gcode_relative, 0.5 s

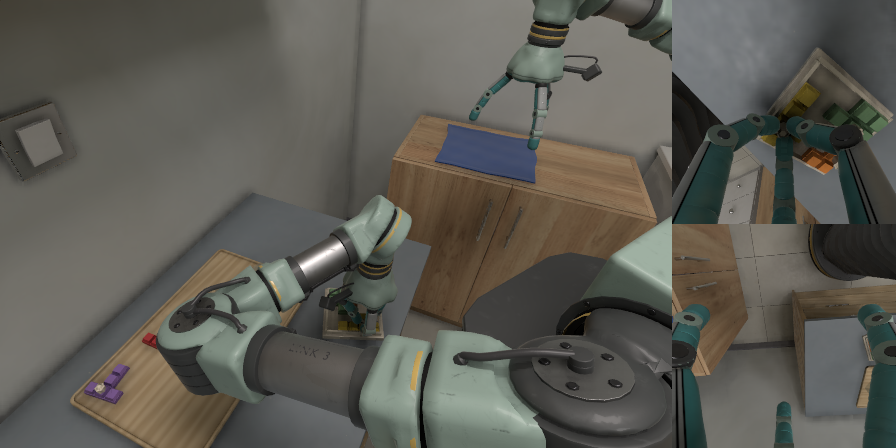R 448 -259 1140, 0 0 -100, 0 100 0, 142, tips 0 -82 147, 71 41 147, -71 41 147. L 372 139 858, 2 1 -100, 84 54 2, 10, tips 0 12 146, 12 -7 146, -12 -6 146. Base. Camera 45 428 1453, 64 -42 -64, -53 -85 3

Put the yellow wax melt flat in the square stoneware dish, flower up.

T2 G91 G1 X0.0 Y0.0 Z0.0 A0.0 B0.0 C0.0 S19.5
T2 M100 (thumb) 0.0 7.4 1.1
T2 M100 (index) 4.9 -3.2 1.1
T2 M100 (middle) -5.8 -3.3 1.3
